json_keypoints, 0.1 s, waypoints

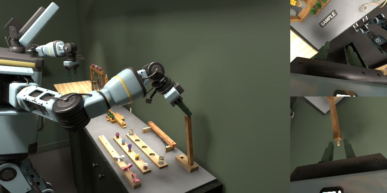R 581 -615 280, 61 -28 -74, 43 90 1, 30. L 348 362 235, -1 -1 -100, -76 -65 2, 51. Base. Camera 45 -1235 602, 46 83 -31, 87 -49 1
{"right": {"points": [508.3, -581.0, 368.9, 570.7, -637.2, 279.6, 592.1, -592.0, 280.2]}, "left": {"points": [349.6, 363.3, 354.5, 321.2, 338.9, 235.2, 375.0, 384.5, 233.9]}, "base": [0.0, 0.0, 0.000]}

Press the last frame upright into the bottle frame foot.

{"right": {"points": [510.8, -581.7, 365.9, 572.7, -638.6, 276.7, 594.5, -593.7, 277.2]}, "left": {"points": [349.4, 363.5, 354.6, 321.1, 339.0, 235.2, 374.9, 384.6, 233.9]}, "base": [0.2, 0.3, 0.000]}
